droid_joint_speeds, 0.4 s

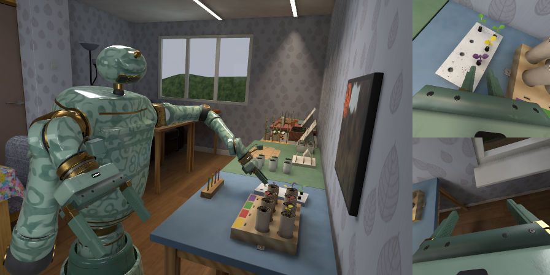R joints 32 31 30 137 150 164 111, 454 -408 243, 71 1 -70, 0 -100 -1, 110. L joints 107 71 -122 108 46 -50 93, 582 423 78, 70 13 -70, 19 -98 0, 26. Torso joints 256. Base. Camera 730 -740 502, -36 91 -20, 93 37 5

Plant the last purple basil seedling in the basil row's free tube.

[-0.01, -0.01, 0.00, 0.01, 0.00, -0.01, 0.00, 0.00, -0.17, -0.27, -0.07, -0.47, -0.16, 0.36, 0.03, 0.76, 0.004, 0.000, 0.000, 0.000]
